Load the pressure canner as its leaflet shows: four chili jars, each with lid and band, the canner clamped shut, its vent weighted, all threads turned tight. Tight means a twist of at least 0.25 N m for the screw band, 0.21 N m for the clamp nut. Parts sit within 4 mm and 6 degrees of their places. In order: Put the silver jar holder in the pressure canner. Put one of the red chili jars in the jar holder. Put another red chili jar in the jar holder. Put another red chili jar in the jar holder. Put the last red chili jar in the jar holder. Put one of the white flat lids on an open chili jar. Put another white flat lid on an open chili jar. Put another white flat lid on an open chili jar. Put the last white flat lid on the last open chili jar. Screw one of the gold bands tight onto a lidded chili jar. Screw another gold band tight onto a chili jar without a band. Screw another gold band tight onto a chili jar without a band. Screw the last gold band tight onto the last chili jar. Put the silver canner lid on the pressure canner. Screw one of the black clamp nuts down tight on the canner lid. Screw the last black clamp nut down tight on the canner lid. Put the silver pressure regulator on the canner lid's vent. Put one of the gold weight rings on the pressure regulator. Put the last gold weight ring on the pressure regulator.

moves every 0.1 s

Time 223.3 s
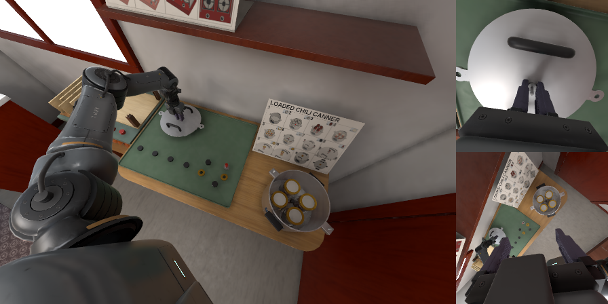C563 R556514282504598519542516410094e551496201 L429685400500600500593500463017e411576339 E547563

L539472468500505500500
L543475466499505500500
L544478465499505499500
L544479465500506499500
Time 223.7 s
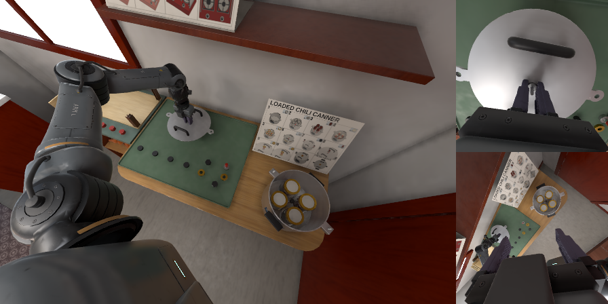C563 R556515282504598519542516410094e551496201 L444676387499600500590501457017e404571337 E547563

L544480464499506499500
L544480464499505500500
L544480464500505500500e513492505
L545480464500506500500e518490507
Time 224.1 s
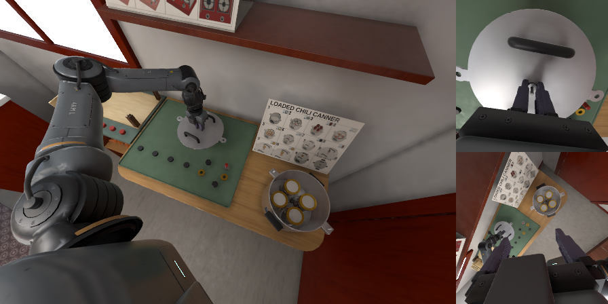C563 R556515282504598519542516410094e551496201 L466668369500600501586501449017e407569338 E547563

L544480464499506500500
L544479464499506500500
L544479464500505499500
L544480465500505499500e533489506
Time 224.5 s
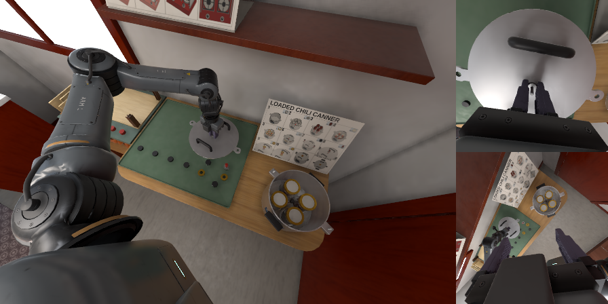C563 R556515282505598519542516410094e551496201 L485660353500600501582500442017e418566341 E547563

L544480464499506500500e541483505
L544479464499506500500e543477503
L543479464500506500500e545477500
L543480464500506500500e547482497
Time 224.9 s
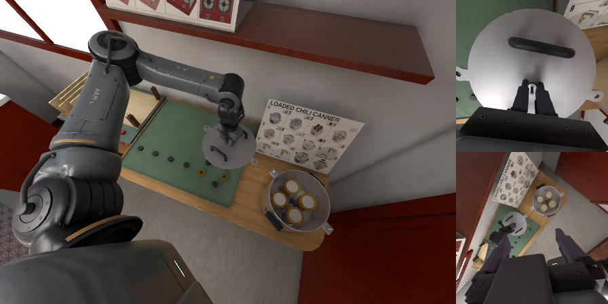C563 R556515282504598519542516410094e551495201 L502653339500600500577500437017e437557343 E547563

L544482463500505500500e548479493
L545483464500505499500e549479489
L544487464500506500500e549486487
L545491463500506500500e549494485
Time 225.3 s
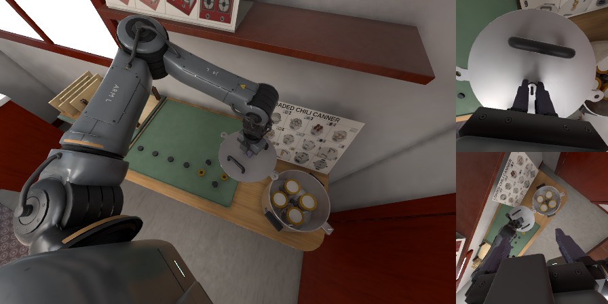C563 R556515282504598519542516410094e551496201 L524646320499600500571501430017e459550339 E547563

L545494462500506499500e549497481
L544496463500506499500e546498479
L542497465500505500500e544500477
L535497470500504500500e537501478
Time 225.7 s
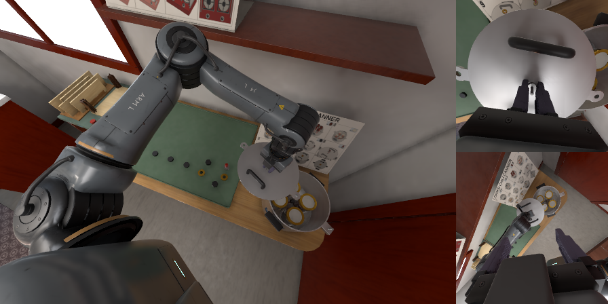C563 R556515282504598519542516410094e551496201 L544645304499600500565501424017e480550329 E547563

L526498478500504499500e526500482
L516499488
L509499494500501500500
L504499498
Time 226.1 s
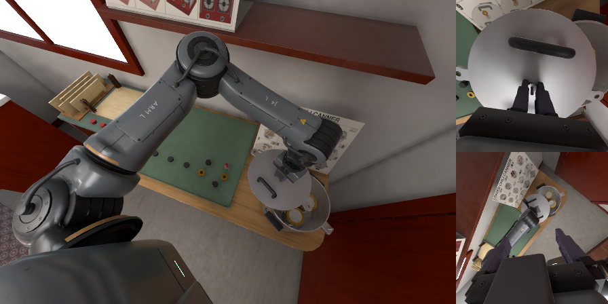C563 R556515282504598519542516410094e551496201 L552646297500600500562500422017e489551324 E547563

hold
hold
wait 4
L501496501
hold
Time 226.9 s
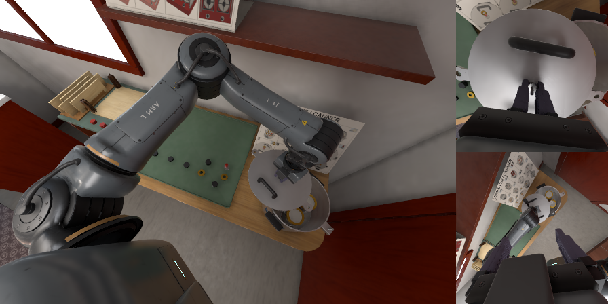C563 R556515282504598519542516410094e551496201 L552646297500600500562500422017e489551324 E547563

hold
hold
L508497493
L517497486
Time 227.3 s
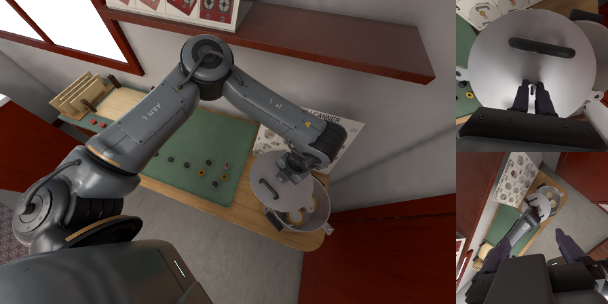C563 R556515282504598519542516410094e551496201 L555646295500600500562500422017e490551322 E547563

L524497480
L527497478
L529497476
L528498476
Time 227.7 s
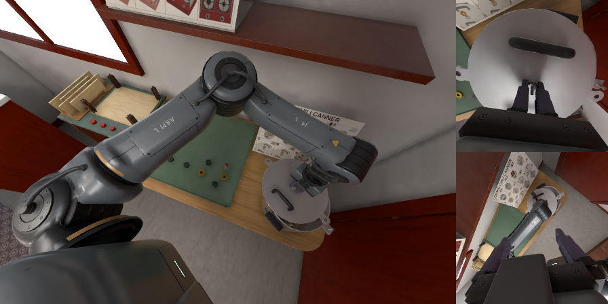C563 R556515282504598519542516410094e551496201 L566646285499600500562500422017e501553312 E547563

L524504479500499499500
L520509484
L511511491
L504509497
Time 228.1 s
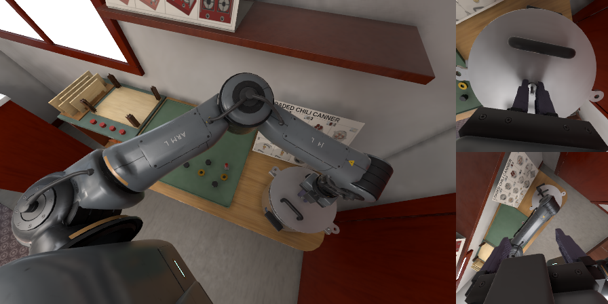C563 R556515282505598519542515410094e551496201 L573650279500600500563500422017e508557304 E547563

L500506501
L500503501
L501500501
L501498501
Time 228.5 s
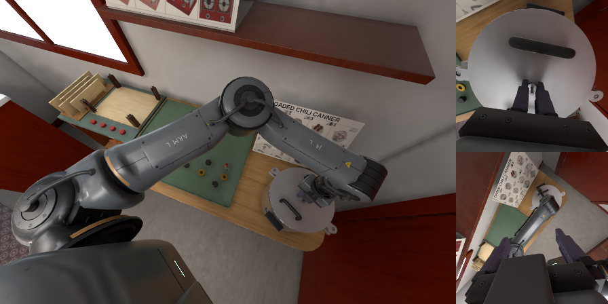C563 R556515282504598519542516410094e551496201 L573653279500600500563500422017e509559304 E547563

hold
L500497500
L500498500
L500504500
L500509500
L500509500
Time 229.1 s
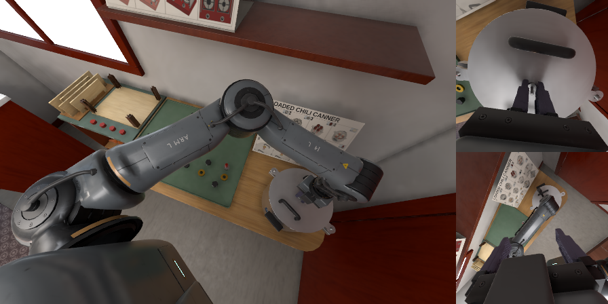C563 R556515282504598519542516410094e551496201 L573656279500600500563500422017e509560303 E547563

L501505500
hold
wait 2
L500501500500500500533
hold
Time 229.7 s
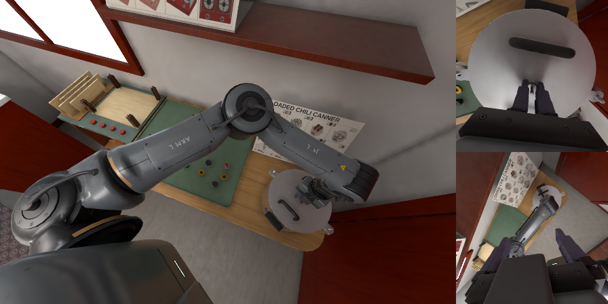C563 R556515282504598519542516410094e551496201 L573658279500600500563500422017e509562303 E547563

hold
hold
hold
hold
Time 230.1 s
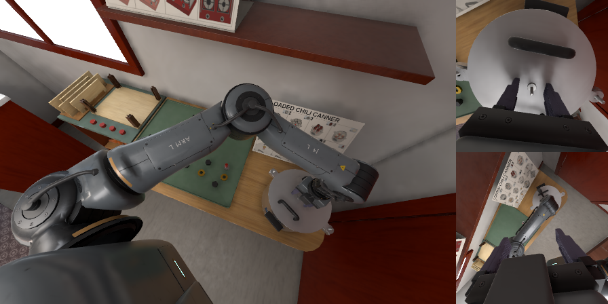C563 R556515282504598519542516410094e551496201 L573658279500600500563500422050e509562303 E547563

L500500500
hold
L500496500
L500488500
L500479501
L500472500e497479500
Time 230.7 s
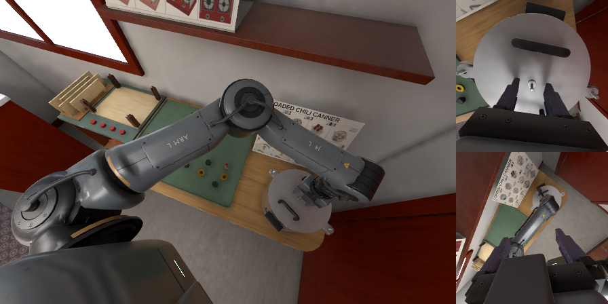C563 R556515282504598519542516410094e551496201 L573653279500600500563500422050e508559304 E547563

L500472500e497476498
L500478500e498478496
L500487500e499485496
L500494500e500494498
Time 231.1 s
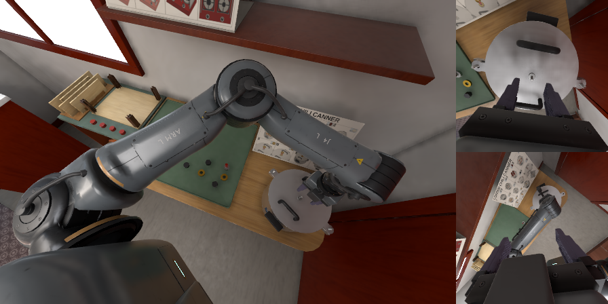C563 R556515282504598519542516410094e551496201 L574644279500600500563500422050e507550302 E547563

hold
hold
hold
B499497501
B496488503
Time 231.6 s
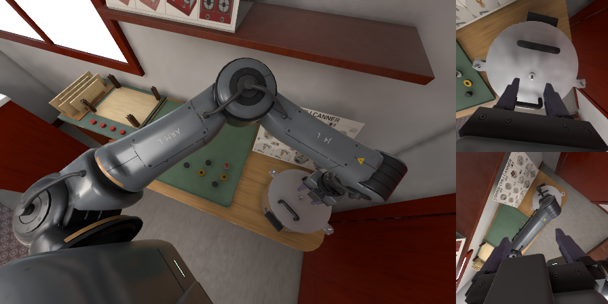C563 R556515282504598519542516410094e551496201 L573644279500600500563500422050e507550302 E547563

B492476507
B488464510
B484454512
B482447514
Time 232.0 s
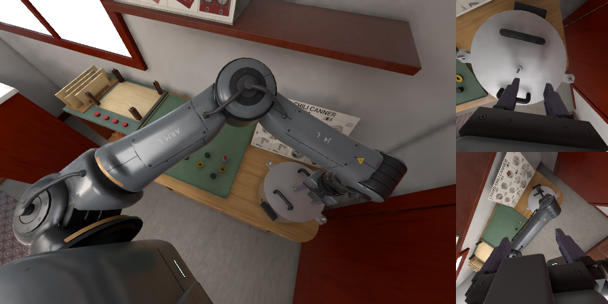C563 R556515282505598519542516410094e551496201 L573644279500600500563500422050e507550303 E547563

B481443516
B481442516
B481444515
B483449514
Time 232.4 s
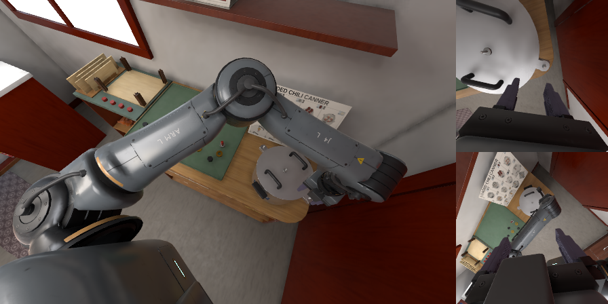C563 R556515282505598519542516410094e551496201 L573644279500600500563500422050e507550303 E547563

B485456513
B488465510
B492477507
B497489503
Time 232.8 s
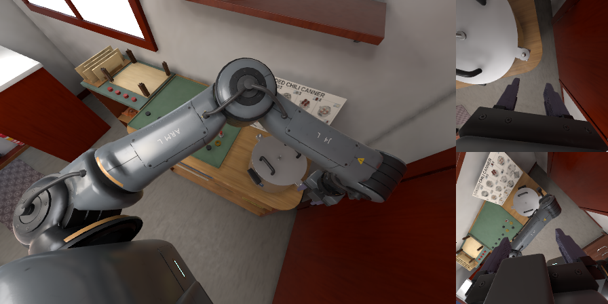C563 R556515282505598519542516410094e551495201 L573644279500600500563500422050e507550303 E547563

hold
hold
L500500500
hold
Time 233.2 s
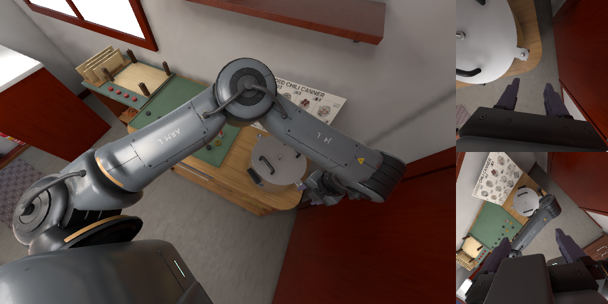C563 R556515282504598519542516410094e551496201 L573644279500600500563500422050e507550302 E547563

hold
L493499505500495500500
L484498512500490500500
L474496521500484500500
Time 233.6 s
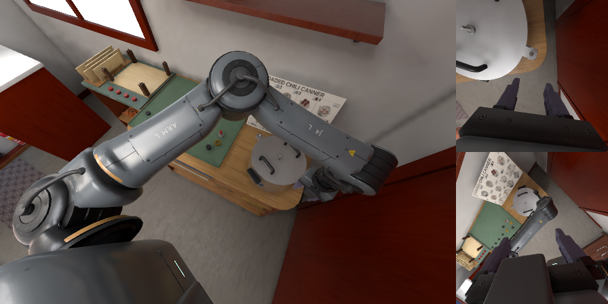C563 R556515282504598519542516410094e551496201 L569643283500600500571500429050e505549306 E547563

L466495527500478500500e471492533
L458496532500473500500e463489536
L455496534500471500500e458493537
L453498535499470501500e455499536
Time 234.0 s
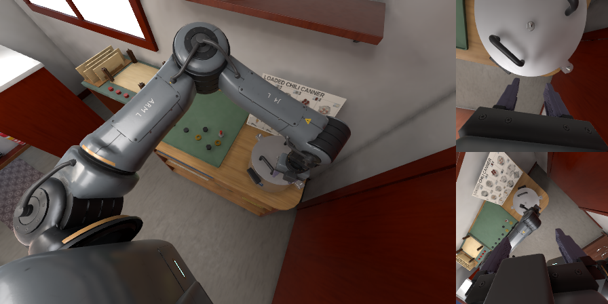C563 R556515282504598519542516410094e551496201 L550641297501600500593499464050e489546322 E547563

L454499536499470501500e454502532
L453502537500470501500e453496526
L454506536500471500500e453495521
L455512534500472500500e454504519
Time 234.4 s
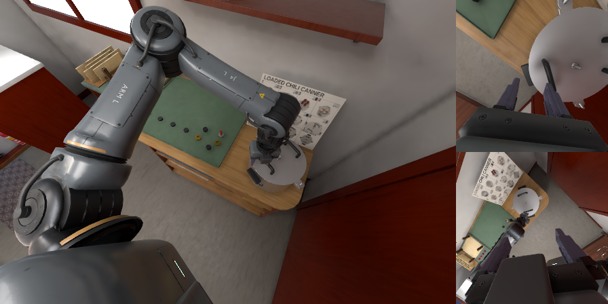C563 R556515282504598519542516410094e551495201 L529643313501600500600499509050e467545335 E547563

L456517534500472501500e454512518
L457521533500472501500e456516515
L458525532500473500500e457518512
L459528531500474500500e456523510
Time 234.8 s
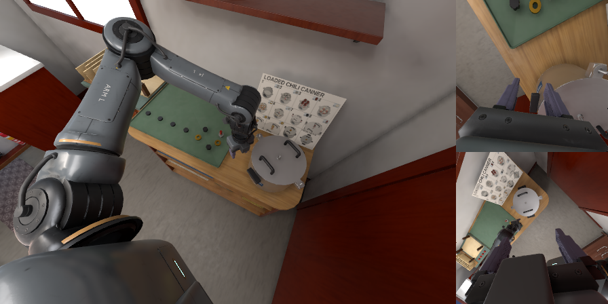C563 R556515282504598519542516410094e551496201 L510653327500600500587500550050e447552341 E547563

L460530531500475500500
L461532530500475501500
L461532530500475500500
L461531530501475500500
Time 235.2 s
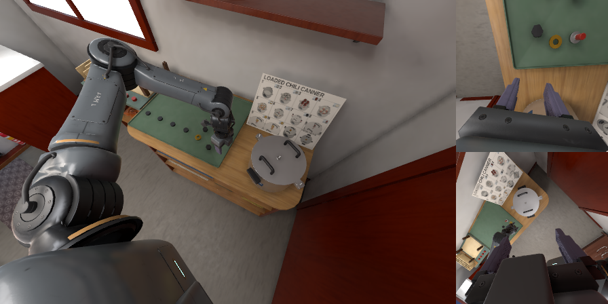C563 R556515282504598519542516410094e551496201 L495665339500600499565500576050e430562343 E547563

L461531529501475500500
L464530528500476500500
L466528527500479500500
L474521521500483500500
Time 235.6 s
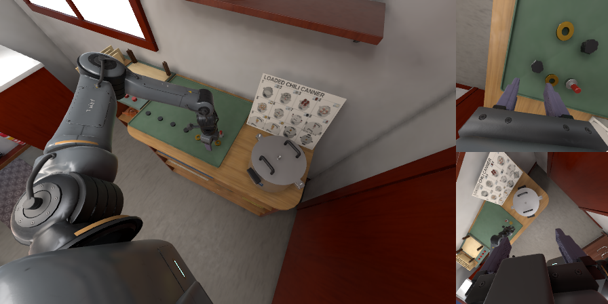C563 R556515282504598519542516410094e551496201 L477680353500600500531500595050e417569341 E547563

L482515514500488500500
L490509509501493500500
L494504505501497500500
L498501502500499500500
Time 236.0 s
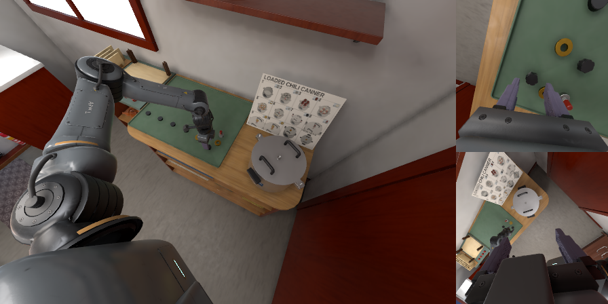C563 R556515282504598519542516410094e551496201 L473683356500600500522500598050e414571340 E547563

hold
hold
hold
L500512499
L501523498
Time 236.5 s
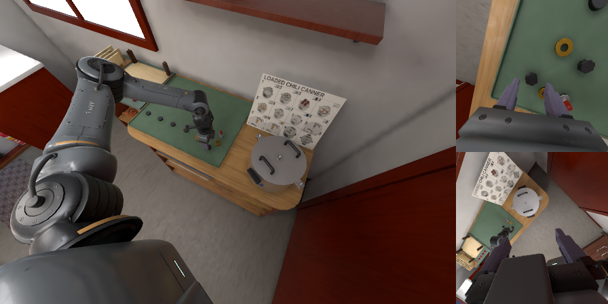C563 R556515282504598519542516410094e551496201 L473685356500600500521500598050e415572340 E547563

L500525498
L500520500
L500514501
L500508500
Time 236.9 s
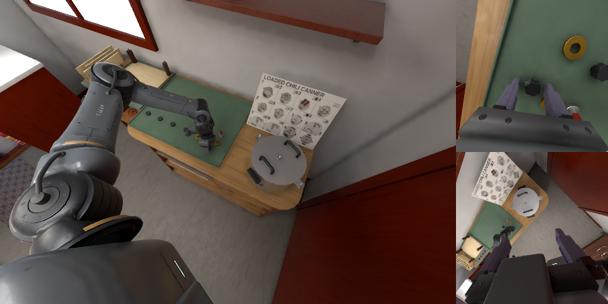C563 R556515282505598519542516410094e551496201 L473694356500600500522500598050e419576341 E547563

L500504500
hold
hold
hold
L500499500500500500460
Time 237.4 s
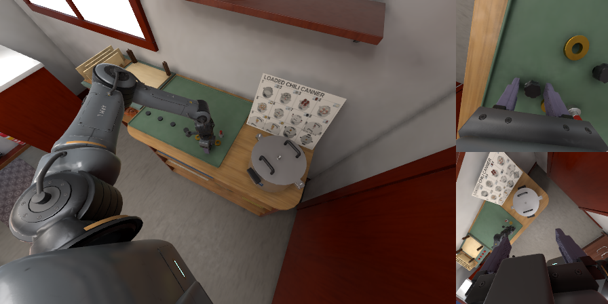C563 R556515282504598519542516410094e551496201 L473695356500600500521500598050e419577341 E547563

L500499500500500500460
L500500500500500500460
hold
hold
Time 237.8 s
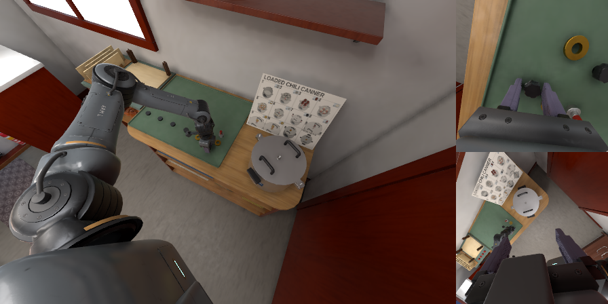C563 R556515282504598519542516410094e551496201 L473695356500600500521500598042e419577341 E547563

L500500500500500500460
L500500500500500500469
hold
L501495499
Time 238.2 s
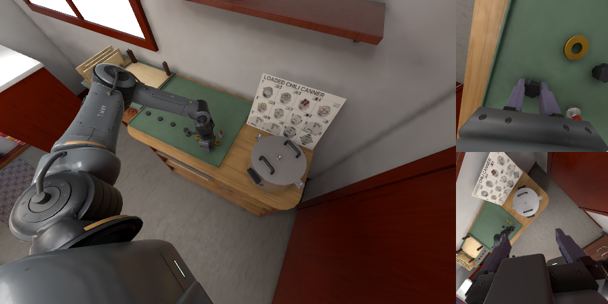C563 R556515282504598519542516410094e551496201 L473695356500600500522500598030e419577341 E547563

L503487498500499500500
L510476495500497500500
L520467489500495500500
L528462483500493500500
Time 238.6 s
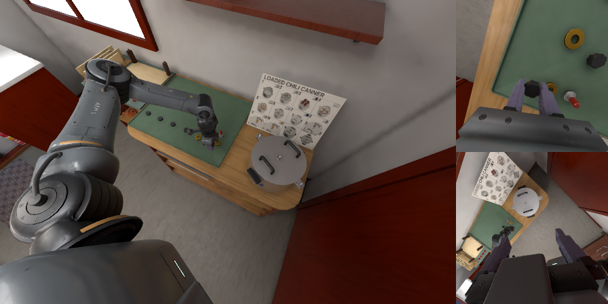C563 R556515282504598519542516410094e551496201 L479683352500600500516500599030e418574341 E547563

L535461479500492500500
L540462477500491500500e526485506
L542463475499490501500
L542463475499490501500
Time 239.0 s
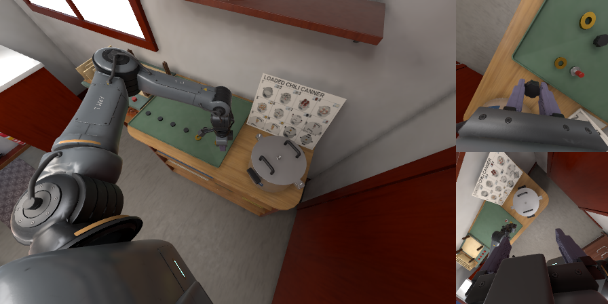C563 R556515282505598519542516410094e551496201 L497666342500600500501500600030e428568343 E547563

L542464475500490500500e536485501
L543465475500489500500e541475498
L543466474499489500500e544467494
L544467474500489500500e543468491
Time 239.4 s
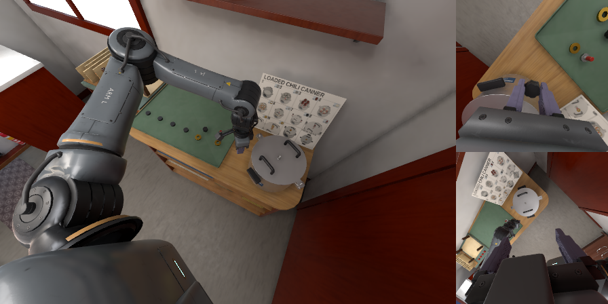C563 R556515282505598519542516410094e551496201 L516650330500600500485500599030e446557342 E547563

L545470473500489500500e546470486
L547475472499489500500e546478484
L549479472500488500500e547485481
L550486470500488500500e549486476
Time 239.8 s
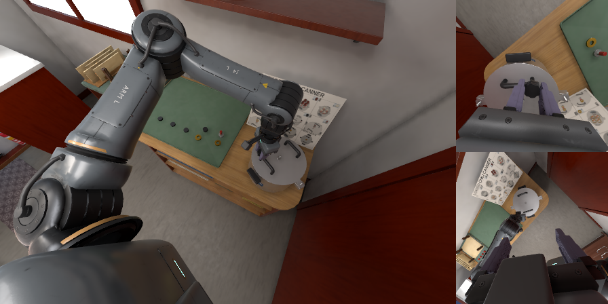C563 R556515282505598519542516410094e551496201 L534641320500600500469500595030e467547335 E547563

L551494469500489499500e550493473
L552500469500489499500e550503471
L552504469500489500500e549509468
L551506470500489500500e546512465
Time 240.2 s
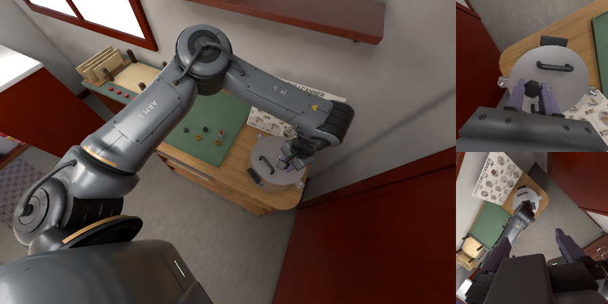C563 R556515282505598519542516410094e551495201 L557640306499600500453500588030e489547322 E547563

L548507471500489499500e542514463
L541508475500491499500e534512465
L531506482500493499500e526511471
L520504489500494499500
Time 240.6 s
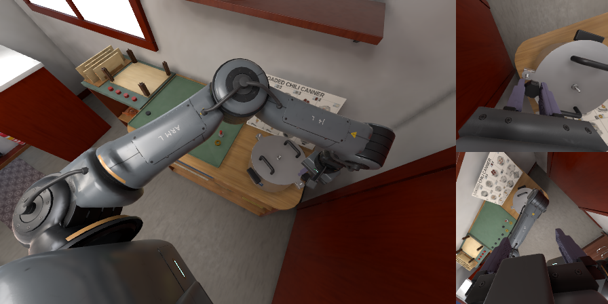C563 R556515282505598519542516410094e551496201 L576643295500600500440500580030e505552307 E547563

L511503494500495500500
L505502497500497500500
hold
hold
hold
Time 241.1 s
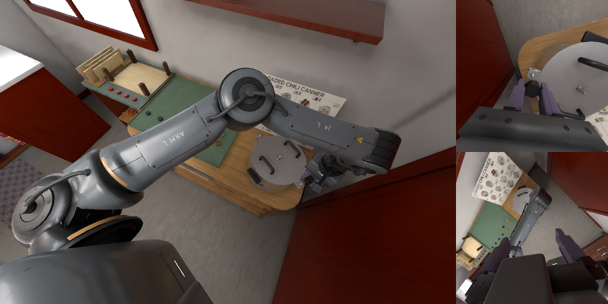C563 R556515282504598519542516410094e551495201 L578644293500600500437500578030e508554303 E547563

hold
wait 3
L499500501
hold
L500500500
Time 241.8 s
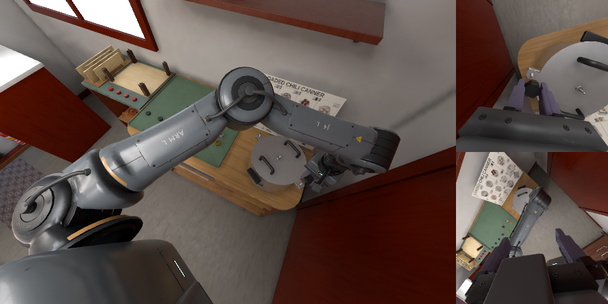C563 R556515282504598519542516410094e551495201 L578644294500600500437500578030e508554304 E547563

hold
L500502500
L500511500
L501520499
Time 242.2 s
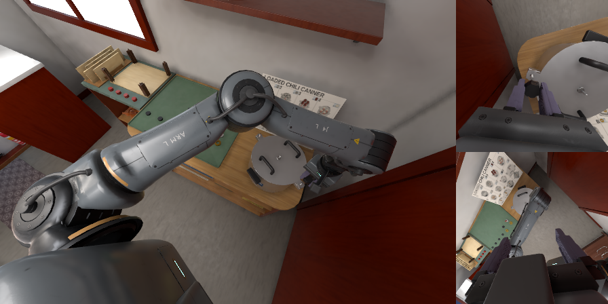C563 R556515282504598519542516410094e551496201 L578647294500600500437500578030e508556304 E547563

L501521499500499500500
L501516500
L500512500
L500508500
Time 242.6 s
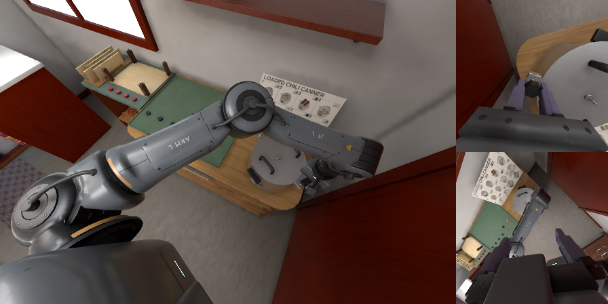C563 R556515282504598519542516410094e551496201 L578654293500600500437500577030e509561303 E547563

hold
hold
hold
L500505500
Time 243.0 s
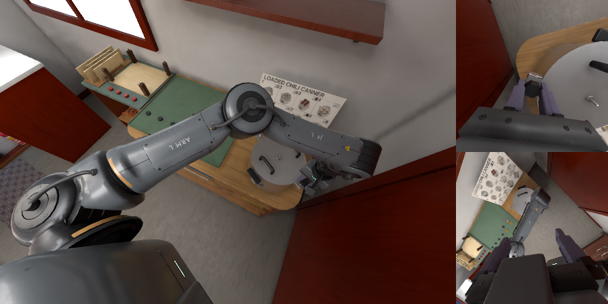C563 R556515282504598519542516410094e551495201 L578655293500600500437500577030e509561303 E547563

L500510500500502500500
L500507500500510500500
L501502499500521499500
L501502499501534499500e501490496
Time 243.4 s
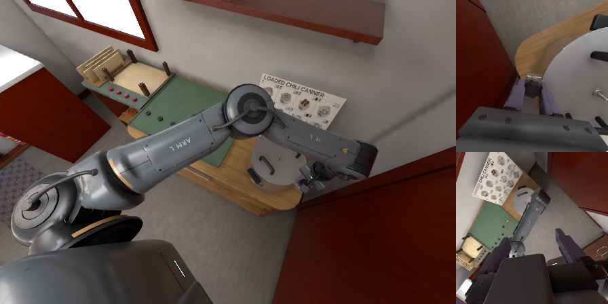C563 R556515282504598519542516410094e551495201 L578657293500600500456500590030e509562303 E547563

L501502499500544500500
L501502498500549500500
L501502498500552499500
L501502498500554499500e502495496
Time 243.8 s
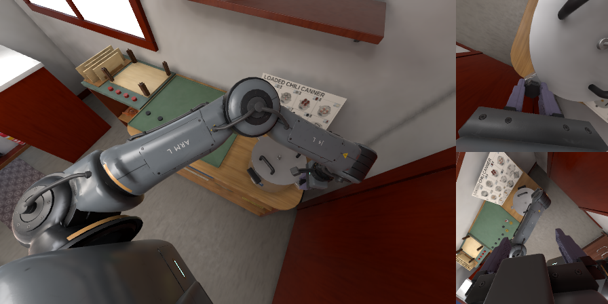C563 R556514282504598519542516410094e551496201 L578656293500600500529500596030e510556300 E547563

L500502498500553500500e501501499
L500502498500553500500e500503501
L500502498500554499500
L500502498500554500500e500500500
